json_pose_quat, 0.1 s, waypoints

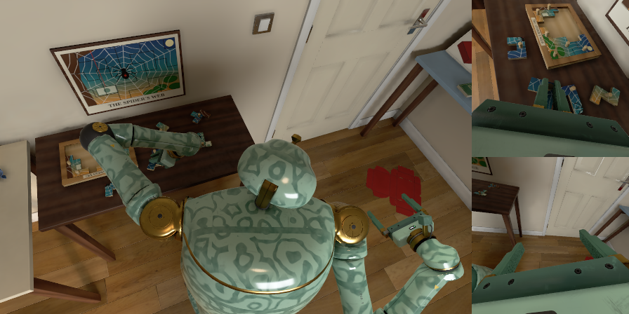R 180 -446 250, 89 17 -43, 36 -85 39, 110. L 425 352 86, 10 72 -69, 99 -14 -1, 11. Base. Camera -129 121 1035, 51 -9 -85, -1 -100 9
{"right": {"position": [0.180, -0.446, 0.250], "rotation": [0.069, 0.801, 0.268, 0.530], "gripper": 0.110}, "left": {"position": [0.425, 0.352, 0.086], "rotation": [0.260, -0.695, -0.602, -0.296], "gripper": 0.011}, "base": [0.000, 0.000, 0.000]}

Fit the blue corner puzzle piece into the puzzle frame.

{"right": {"position": [0.180, -0.445, 0.251], "rotation": [0.070, 0.801, 0.268, 0.531]}, "left": {"position": [0.438, 0.378, 0.089], "rotation": [0.241, -0.732, -0.553, -0.315], "gripper": 0.000}}
